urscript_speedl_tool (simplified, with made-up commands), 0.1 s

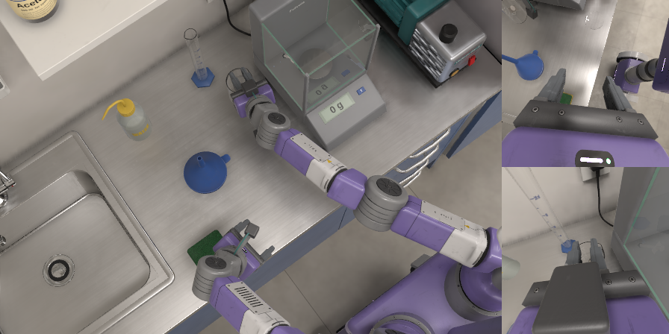R -109 1522 711, -39 42 82, 91 0 42, 21. L -65 1448 277, 34 80 50, 68 16 -72, 70. Camera 1647, -5 95 29, 100 5 0

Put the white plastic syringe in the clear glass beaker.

right: speedl(in_tool([0.056, -0.002, -0.173, 0.00, 0.00, 0.00]), a=5)
right: rq_move(91)
left: speedl(in_tool([0.000, 0.000, 0.000, 0.00, 0.00, 0.00]), a=5)
left: rq_move(64)
